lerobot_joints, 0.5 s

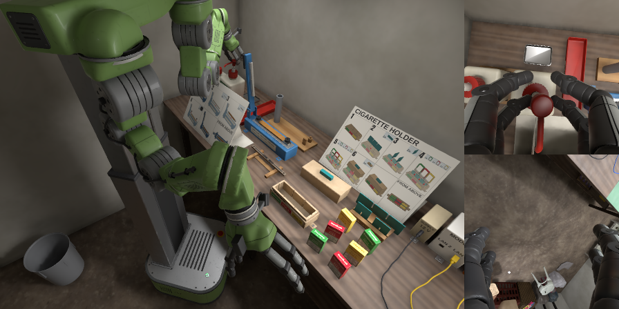R joints 30 -35 89 79 127 139 106, 438 -404 360, 37 -21 -90, 91 -12 40, 126, tips 18 -74 147, 18 74 147, -18 74 147, -18 -74 147. L joints 95 -14 77 59 153 126 -170, 107 691 305, 25 36 -90, 80 -59 -1, 21, tips 19 19 147, 18 -18 147, -18 -19 146, -18 19 147. Torso joints 824. Base. Camera 434 -629 898, -19 70 -69, 97 25 -1
{"right_j1.pos": 30.3, "right_j2.pos": -35.0, "right_j3.pos": 89.2, "right_j4.pos": 79.4, "right_j5.pos": 126.9, "right_j6.pos": 138.9, "right_j7.pos": 106.4, "right_grip.pos": 100, "right_thumb_x.pos": 18.4, "right_thumb_y.pos": -73.8, "right_thumb_z.pos": 146.7, "right_index_x.pos": 18.4, "right_index_y.pos": 73.7, "right_index_z.pos": 146.7, "right_middle_x.pos": -18.4, "right_middle_y.pos": 73.7, "right_middle_z.pos": 146.7, "right_ring_x.pos": -18.4, "right_ring_y.pos": -73.7, "right_ring_z.pos": 146.7, "left_j1.pos": 95.3, "left_j2.pos": -14.0, "left_j3.pos": 76.9, "left_j4.pos": 58.7, "left_j5.pos": 152.8, "left_j6.pos": 125.5, "left_j7.pos": -169.8, "left_grip.pos": 17, "left_thumb_x.pos": 18.5, "left_thumb_y.pos": 18.6, "left_thumb_z.pos": 146.5, "left_index_x.pos": 18.4, "left_index_y.pos": -18.4, "left_index_z.pos": 146.5, "left_middle_x.pos": -18.4, "left_middle_y.pos": -18.6, "left_middle_z.pos": 146.4, "left_ring_x.pos": -18.4, "left_ring_y.pos": 19.2, "left_ring_z.pos": 147.0, "t1.pos": 824.2, "forward.pos": 0.0, "left.pos": 0.0, "turn_left.pos": 0.0}

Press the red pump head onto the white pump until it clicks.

{"right_j1.pos": 30.3, "right_j2.pos": -35.0, "right_j3.pos": 89.2, "right_j4.pos": 79.4, "right_j5.pos": 127.0, "right_j6.pos": 138.8, "right_j7.pos": 106.4, "right_grip.pos": 100, "right_thumb_x.pos": 18.4, "right_thumb_y.pos": -73.8, "right_thumb_z.pos": 146.7, "right_index_x.pos": 18.4, "right_index_y.pos": 73.6, "right_index_z.pos": 146.7, "right_middle_x.pos": -18.4, "right_middle_y.pos": 73.6, "right_middle_z.pos": 146.7, "right_ring_x.pos": -18.4, "right_ring_y.pos": -73.6, "right_ring_z.pos": 146.7, "left_j1.pos": 96.8, "left_j2.pos": -14.3, "left_j3.pos": 75.4, "left_j4.pos": 59.6, "left_j5.pos": 156.1, "left_j6.pos": 123.5, "left_j7.pos": -170.9, "left_grip.pos": 17, "left_thumb_x.pos": 18.5, "left_thumb_y.pos": 18.7, "left_thumb_z.pos": 146.5, "left_index_x.pos": 18.4, "left_index_y.pos": -18.3, "left_index_z.pos": 146.7, "left_middle_x.pos": -18.4, "left_middle_y.pos": -9.1, "left_middle_z.pos": 142.9, "left_ring_x.pos": -18.4, "left_ring_y.pos": 9.2, "left_ring_z.pos": 144.0, "t1.pos": 824.2, "forward.pos": 0.0, "left.pos": 0.0, "turn_left.pos": 0.0}
